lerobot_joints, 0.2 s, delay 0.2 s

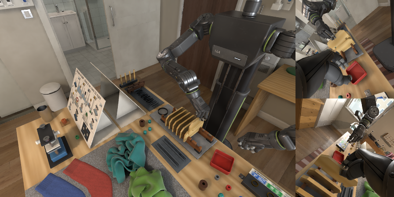R joints 55 15 -71 94 73 -63 -22, 405 108 180, -1 4 -100, -2 100 4, 3, tips 12 31 104, 19 46 105, 4 47 106, -9 36 47, -18 35 43. L joints 94 81 -122 105 124 -47 -77, 375 330 160, 1 0 -100, -21 98 0, 24, tips 13 -21 104, 20 -58 106, 5 -57 105, -8 -34 55, -18 -32 50. Torso joints 817. Base. Camera 907 366 734, -45 -62 -65, -80 60 -2
{"right_j1.pos": 55.4, "right_j2.pos": 15.1, "right_j3.pos": -71.2, "right_j4.pos": 94.4, "right_j5.pos": 72.6, "right_j6.pos": -63.2, "right_j7.pos": -22.2, "right_grip.pos": 4, "right_thumb_x.pos": 11.7, "right_thumb_y.pos": 31.1, "right_thumb_z.pos": 104.4, "right_index_x.pos": 19.3, "right_index_y.pos": 46.2, "right_index_z.pos": 105.2, "right_middle_x.pos": 4.2, "right_middle_y.pos": 46.8, "right_middle_z.pos": 105.8, "right_ring_x.pos": -8.6, "right_ring_y.pos": 35.9, "right_ring_z.pos": 47.0, "right_little_x.pos": -18.3, "right_little_y.pos": 34.9, "right_little_z.pos": 42.7, "left_j1.pos": 94.1, "left_j2.pos": 81.1, "left_j3.pos": -121.9, "left_j4.pos": 105.1, "left_j5.pos": 123.5, "left_j6.pos": -47.0, "left_j7.pos": -76.5, "left_grip.pos": 30, "left_thumb_x.pos": 12.7, "left_thumb_y.pos": -20.9, "left_thumb_z.pos": 103.9, "left_index_x.pos": 19.6, "left_index_y.pos": -57.8, "left_index_z.pos": 105.5, "left_middle_x.pos": 5.4, "left_middle_y.pos": -57.4, "left_middle_z.pos": 105.1, "left_ring_x.pos": -8.0, "left_ring_y.pos": -33.8, "left_ring_z.pos": 55.1, "left_little_x.pos": -17.6, "left_little_y.pos": -32.4, "left_little_z.pos": 50.1, "t1.pos": 816.9, "forward.pos": 0.0, "left.pos": 0.0, "turn_left.pos": 0.0}

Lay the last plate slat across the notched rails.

{"right_j1.pos": 51.6, "right_j2.pos": 12.1, "right_j3.pos": -73.6, "right_j4.pos": 88.0, "right_j5.pos": 69.7, "right_j6.pos": -58.1, "right_j7.pos": -26.0, "right_grip.pos": 0, "right_thumb_x.pos": 13.8, "right_thumb_y.pos": 48.3, "right_thumb_z.pos": 97.5, "right_index_x.pos": 17.8, "right_index_y.pos": 36.6, "right_index_z.pos": 101.4, "right_middle_x.pos": 4.2, "right_middle_y.pos": 38.9, "right_middle_z.pos": 101.8, "right_ring_x.pos": -8.7, "right_ring_y.pos": 36.2, "right_ring_z.pos": 47.0, "right_little_x.pos": -17.7, "right_little_y.pos": 34.0, "right_little_z.pos": 43.2, "left_j1.pos": 94.1, "left_j2.pos": 81.1, "left_j3.pos": -121.9, "left_j4.pos": 105.1, "left_j5.pos": 123.6, "left_j6.pos": -46.9, "left_j7.pos": -76.6, "left_grip.pos": 30, "left_thumb_x.pos": 12.6, "left_thumb_y.pos": -20.7, "left_thumb_z.pos": 104.0, "left_index_x.pos": 19.5, "left_index_y.pos": -57.8, "left_index_z.pos": 105.5, "left_middle_x.pos": 5.4, "left_middle_y.pos": -57.3, "left_middle_z.pos": 105.1, "left_ring_x.pos": -8.1, "left_ring_y.pos": -33.9, "left_ring_z.pos": 55.1, "left_little_x.pos": -17.4, "left_little_y.pos": -32.3, "left_little_z.pos": 50.1, "t1.pos": 817.0, "forward.pos": -0.1, "left.pos": -0.1, "turn_left.pos": 0.0}
